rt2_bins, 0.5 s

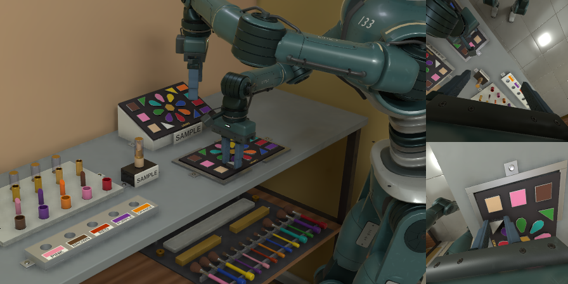R 391 -127 867, 0 0 -100, 78 -62 0, 31. L 481 17 1125, 0 0 -100, 0 100 0, 110. Base. Camera 368 1507 1672, 4 -91 -42, -100 -6 3

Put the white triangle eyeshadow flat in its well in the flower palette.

0 128 128 124 128 128 128 190 128 128 128 128 128 128 0 128 128 128
